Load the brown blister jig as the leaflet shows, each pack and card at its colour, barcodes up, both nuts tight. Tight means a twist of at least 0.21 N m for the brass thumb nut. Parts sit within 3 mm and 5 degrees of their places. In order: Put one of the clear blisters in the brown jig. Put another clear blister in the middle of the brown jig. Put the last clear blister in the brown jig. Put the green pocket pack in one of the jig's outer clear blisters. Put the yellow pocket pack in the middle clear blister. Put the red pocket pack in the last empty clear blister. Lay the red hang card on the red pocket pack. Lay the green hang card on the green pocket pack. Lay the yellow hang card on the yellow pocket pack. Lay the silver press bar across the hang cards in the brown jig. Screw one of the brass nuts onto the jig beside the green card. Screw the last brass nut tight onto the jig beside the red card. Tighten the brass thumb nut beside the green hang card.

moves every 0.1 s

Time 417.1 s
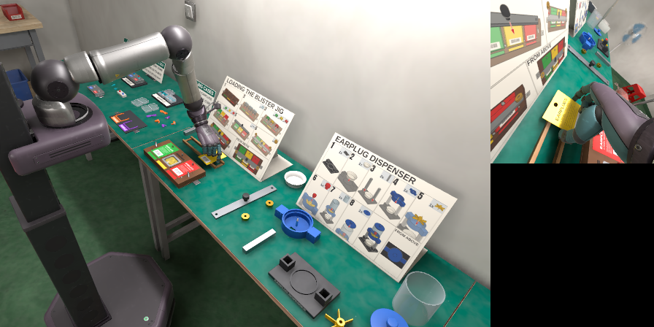C538 R474712526500600500562500422045t515505624i515588625m506543572r490541564l478539558e451587498

R449481492498498502500
R441488491498498503500
R439493490498498503500
R443496489498499503500
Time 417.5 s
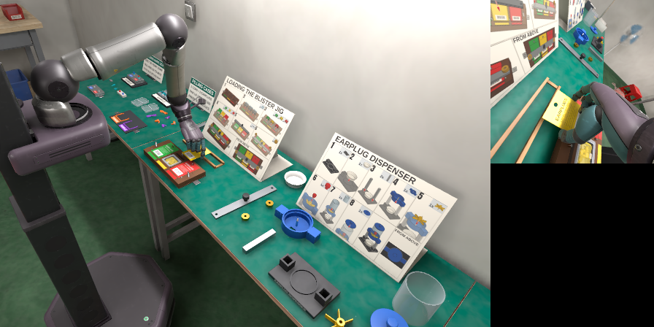C538 R456707524497600498564500423045t515505624i515588625m506543572r490541564l478539558e447580500

R447498490498499503500
R455500492498499502500
R464501493
R474504495499499501500
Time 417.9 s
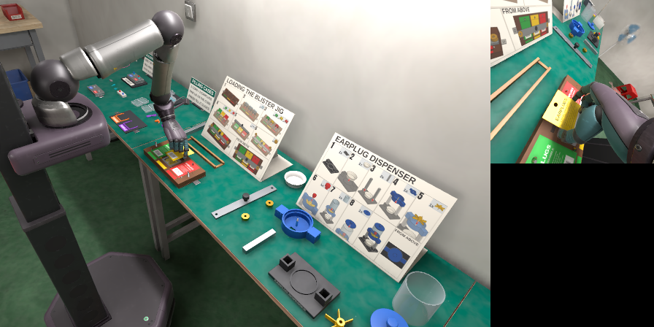C538 R440707522495600496565500424045t515505624i515588625m506543572r490541564l478539558e444579505

R483505496
hold
R496502498
hold
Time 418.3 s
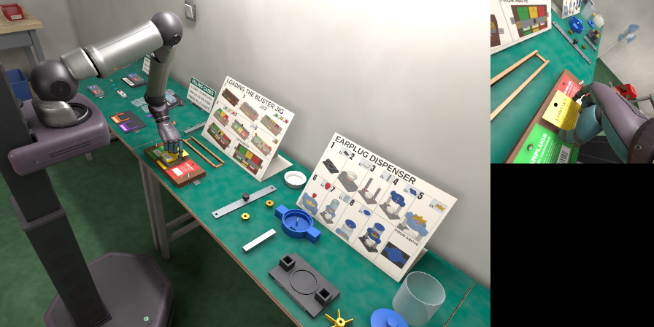C538 R436708521494600495565500424045t515505624i515588625m506543572r490541564l478539558e443581506

hold
R500500499
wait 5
R500503499499500501500
R500507499
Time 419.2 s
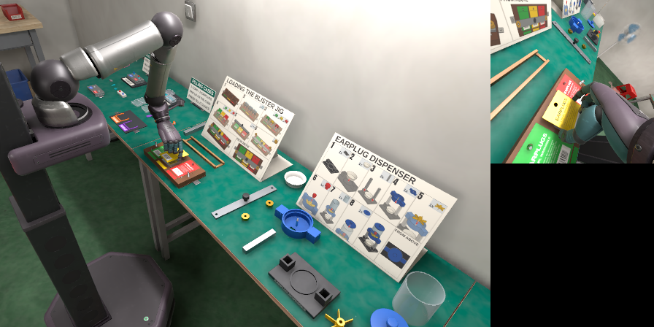C538 R436709521494600495565500424045t515505624i515588625m506543572r490541564l478539558e443581507

R500510499499500501500
R500509499
hold
hold
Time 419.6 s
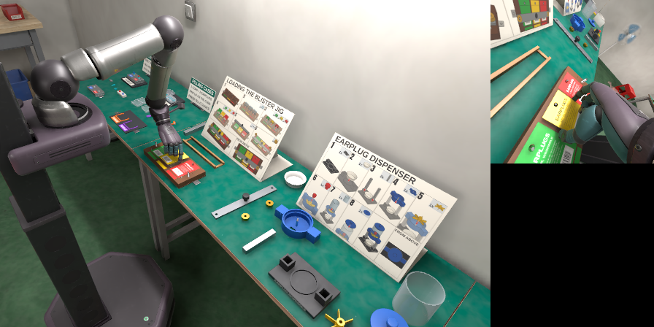C538 R436712521493600494565500424045t515505624i515588625m506543572r490541564l478539558e444584507

hold
hold
Rt500501500i500499500
Rt500499500i500499500
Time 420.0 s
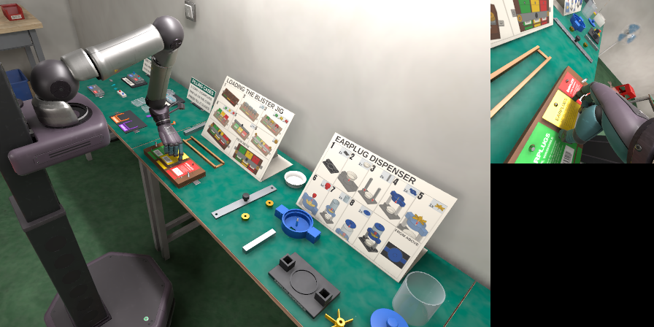C538 R436712521493600494565500424045t515505624i515588625m506543572r490541564l478539558e444584507

Rt500498500i500502500
Rt500496500i500505500
Rt500496500
Rt500498500m500500501r500500501
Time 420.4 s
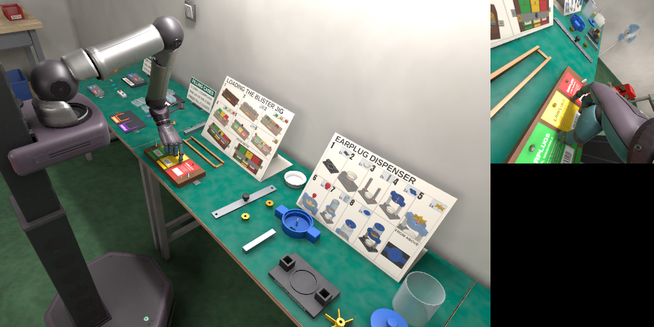C538 R436712521493600494565500424052t515501624i515593625m506543573r490541565l478539559e444584507

Rl500500501
Rr500500502
R500497499m500500501
R500492499e503496495
R500488499l501500500
R500485499
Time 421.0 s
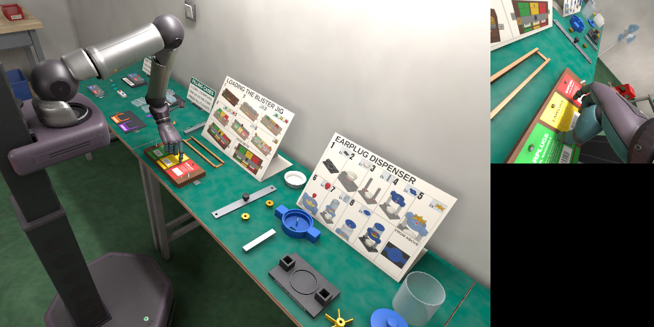C538 R436710521493600494565500424051t515501624i515593625m506543574r490541566l479539559e444583506

R499487499
hold
hold
hold
hold
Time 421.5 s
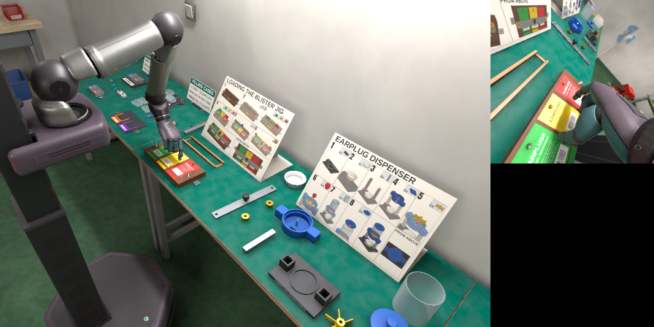C538 R436707521493600494565500424051t515501624i515593625m506543574r490541566l479539559e444580505

R504495496t500513500i500486500
R510491492500502500500
R523491483500505500500t500513500i500487500
R536494475501508500500t500511500
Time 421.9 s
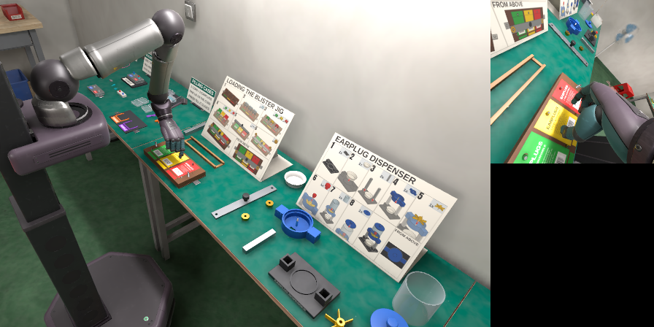C538 R440705518493600494563500422031t515514624i515578625m506543574r490541566l479539559e445578503

R548497466501512499500t500503500i500495500
R555498461501515498500t500502500i500495500
R559499459501518498500t500502500
R560499458501519498500t500499500i501500500
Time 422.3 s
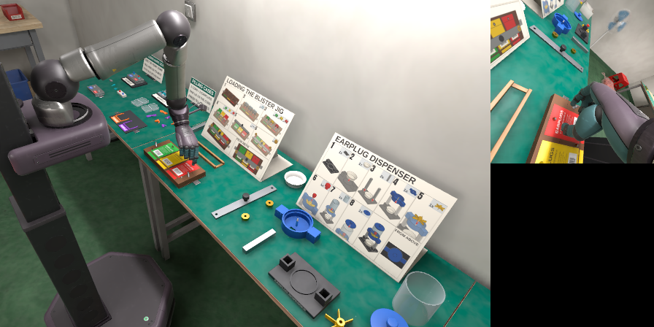C538 R458705506494600497549500413025t515518624i515573625m506543574r490541566l479539559e451576491

R560499458501520498500t501507499i501494499m500500499r500500499
R560499457501520497500t500502500i500499500m500501500r500499500
R560500458501520497500t500506499i500494499r500500499
R560500458501520497500t500498501i500502501m500500501r499500500
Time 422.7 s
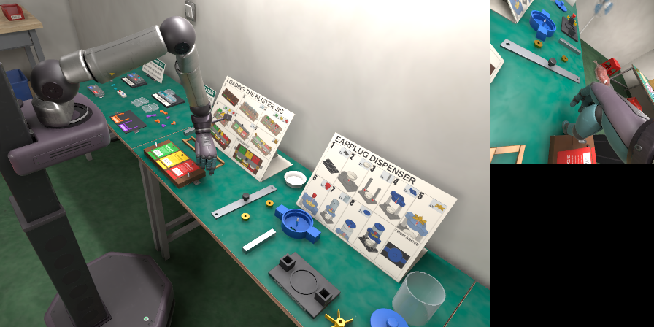C538 R477705492496600499528500404019t515522624i515570625m507544574r491540566l479539559e456576478

R560499458501520497500t500499501
R560499458501520497500r500500501
R557499460500518498500
R553499463500516498500
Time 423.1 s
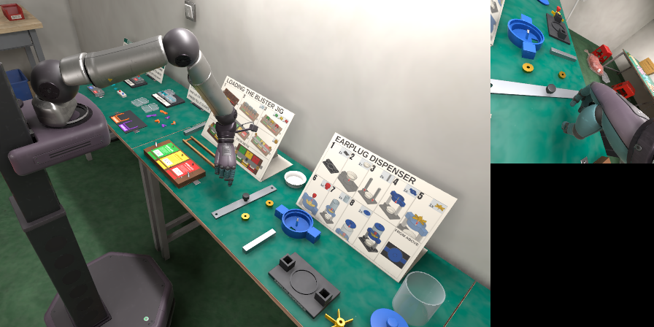C538 R497705478498600500506500400022t515521625i516572626m507543574r490540566l479539559e460580467

R545500468500513498500
R537500474500510498500
R527501481500507499500
R519501486500505499500
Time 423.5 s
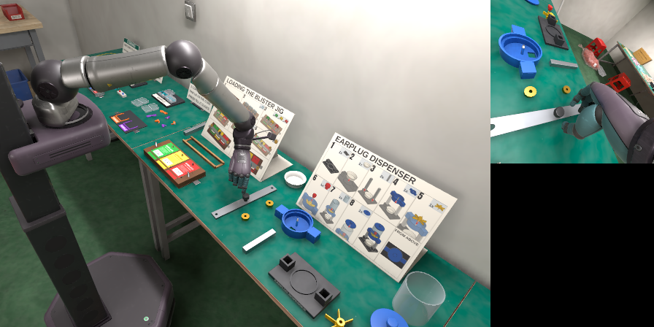C538 R509705469499600500495500400022t515521625i516572626m507543574r490540566l479539559e462586462

R510502492
hold
hold
hold
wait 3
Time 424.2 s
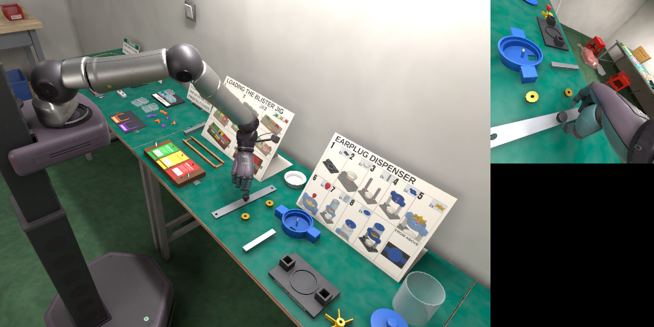C538 R511705468500600500493500400022t515521625i516572626m507543574r490540566l479539559e462588461

R498499501
hold
hold
R499499500
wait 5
R499505500
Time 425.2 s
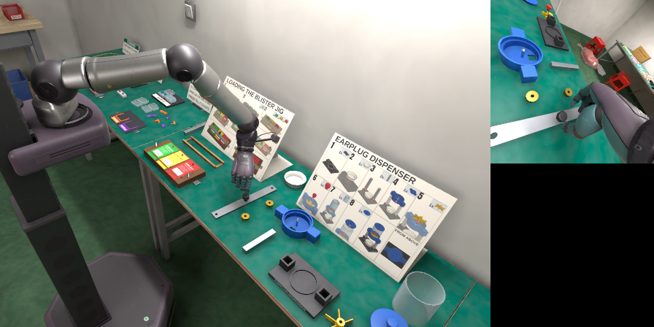C538 R511705468500600500493500400022t515521625i516572626m507543574r490540566l479539559e462588461

R499511500
R499518500
R499521500
R499519500
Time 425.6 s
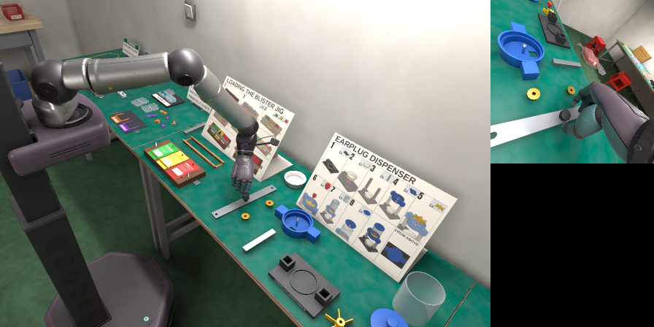C538 R511710468500600500493500400022t515521625i516572626m507543574r490540566l479539559e463592462

R499515500
R499508500
R499504500
hold
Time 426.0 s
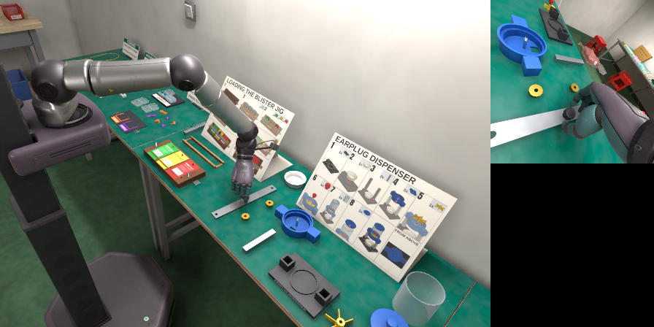C538 R511714468500600500493500400022t515521625i516572626m507543574r490540566l479539559e463596462

hold
hold
Rt500507500i500495500
hold
Rt500507500i500494500
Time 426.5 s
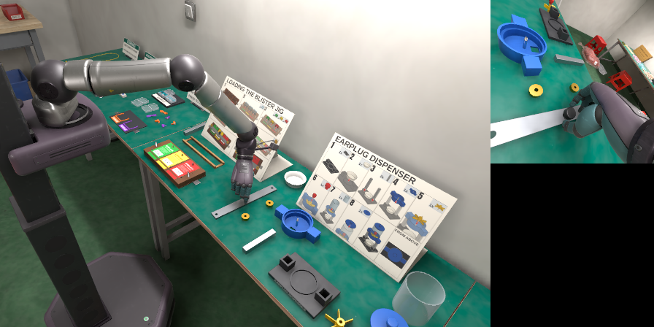C538 R511715469500600500493500400016t515525625i516569626m507543574r490540566l479539559e463596462

Rt500506500i500494500
Rt500505500i500494500
R499499499t500500499i500496500
Rt501513496i502487496m500500499r500500499l500500499
Rt502526490i504476490m500500497r500500497l500500498
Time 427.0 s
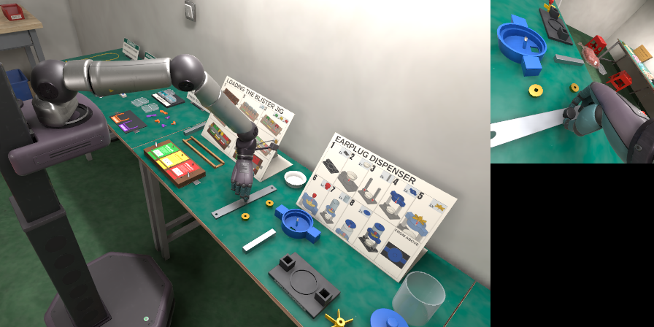C538 R511715468500600500493500400010t515528625i516564626m507543574r490540566l479539559e463596462

Rt504535485i506468485l501500497
Rm500500497r500500497
Rm500500497r500500497l501501497
Rm500500497
Rm500500497r500500497l500500498
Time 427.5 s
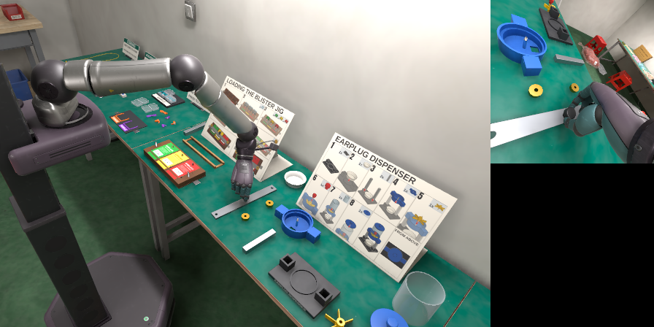C538 R511715468500600500493500400008t515530624i515563625m507544569r491540561l479540555e463596462

Rm500500497r500500497l500500498
hold
Rm500500497r499501497l500501498
hold
Rm500500497
R499498499m500501498r500501499l500501499
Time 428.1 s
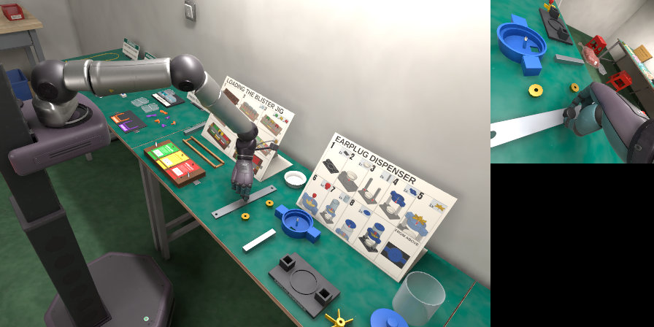C538 R511715468500600500493500400008t515530624i515563625m507544564r490541557l479541552e463596462

hold
hold
Ri506469485m500501499r500501499
hold
hold
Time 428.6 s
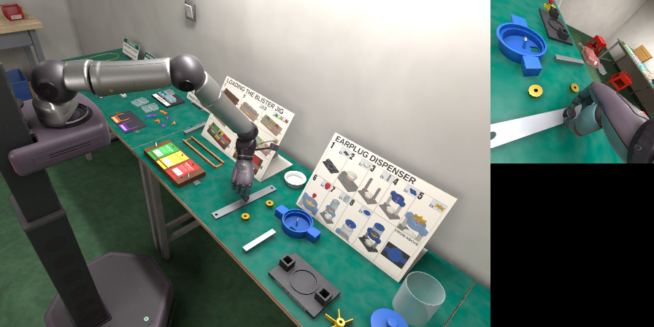C538 R511715468500600500493500400009t515530624i516563625m507545563r490542556l478541551e463596462

R499491500
R498483501
R494472504500495500500
R488464507500490500500
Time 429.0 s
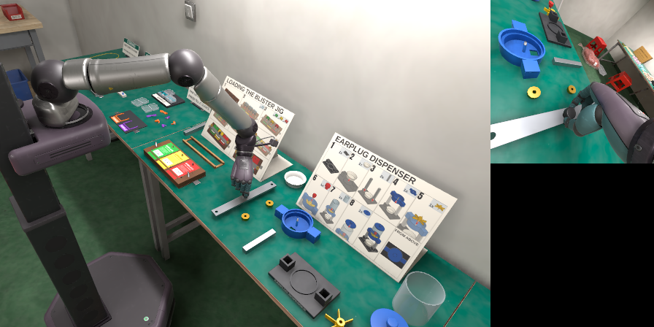C538 R510709469500600500495500400009t515530624i516564625m507545562r490542556l478541551e463592462

R479463512500484500500
R471465516500481500500
R465472520500479500500
R463477522500478500500
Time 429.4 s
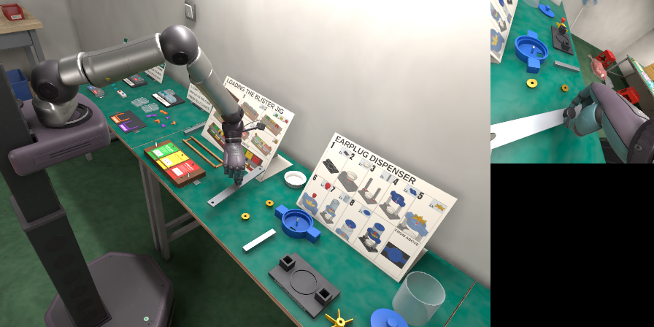C538 R501699474500600500517500401009t515530624i516564625m507545562r490542556l478541551e459577462

R462483523500478500500
R463486522500478500500
R463489522500478500500
R464491521500479500500
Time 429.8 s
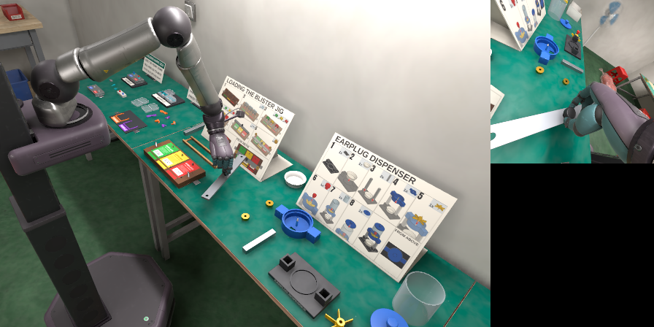C538 R489695482500600500541500409009t515530624i516563625m507545562r490542556l478541551e455568467

R464493521500479500500
R464495520500479500500
R464496520500478501500
R465496520500478501500
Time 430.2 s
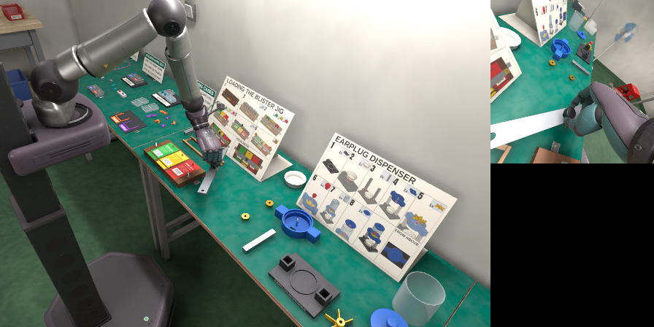C538 R478693489500600500562500421009t515530624i516563625m507545562r490542556l478541551e452562472

R465497520500478501500
R465498520501479500500
R466498520501479500500
R465498520501479500500
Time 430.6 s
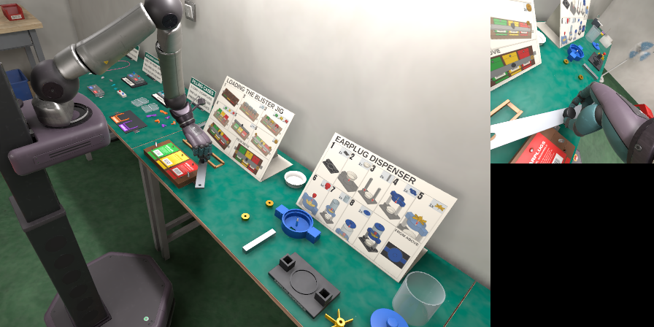C538 R467693497500600500579500439009t515530624i516564625m507545562r490542556l478541551e449560478

R465499520500478500500
R464499521500478500500
R463499521500478500500
R462499522500478500500
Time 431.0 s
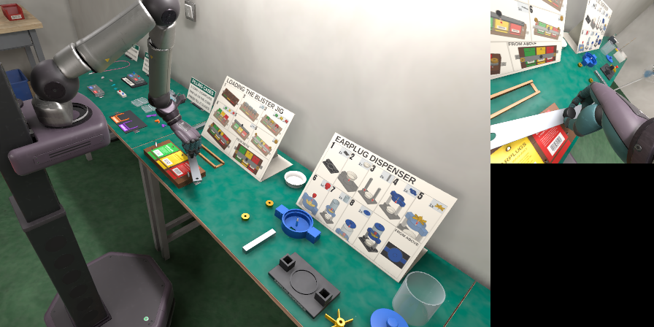C538 R456693504500600500592500460009t515530624i516564625m507545562r490542556l478541551e446559484

R462499522500478500500e493505519
R461501523500479500500
R459503523500479500500
R459507523501479500500
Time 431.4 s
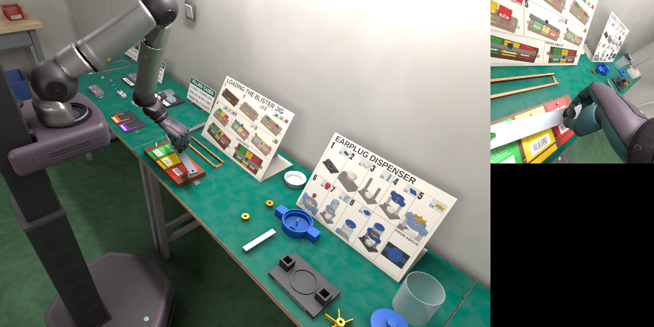C538 R443694512500600500599500484009t515530624i516563625m507545562r490542556l478541551e444561492

R463511521501481500500
R469515517500485501500
R480516511500490500500
R489515505500494500500
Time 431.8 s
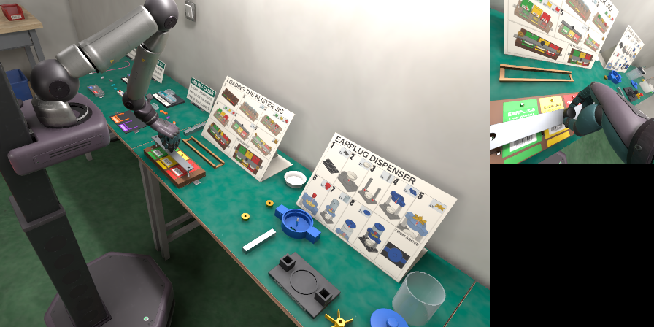C538 R434699518500600500600500500009t515530624i516563625m507545562r490542556l478541551e442567500

R495510501
hold
hold
R500499499
hold
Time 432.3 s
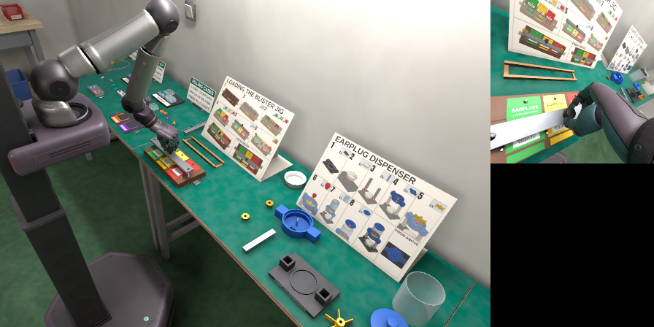C538 R433701519500600500600500502009t515530624i516563625m507545562r490542556l478541551e442571502

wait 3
R501499498
hold
hold
R500499499
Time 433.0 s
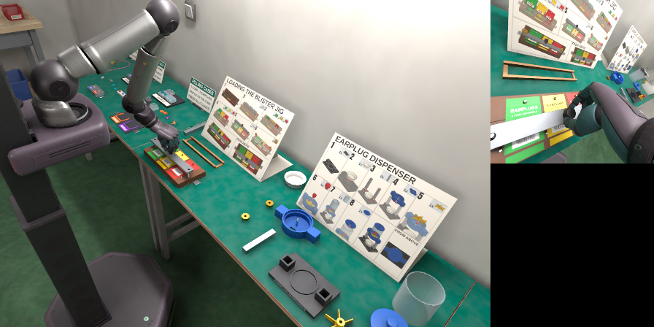C538 R433701518500600500600500502009t515530624i516563625m507545562r490542556l478541551e442571502

hold
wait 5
R499501498501502500500
R499503498
R499505498
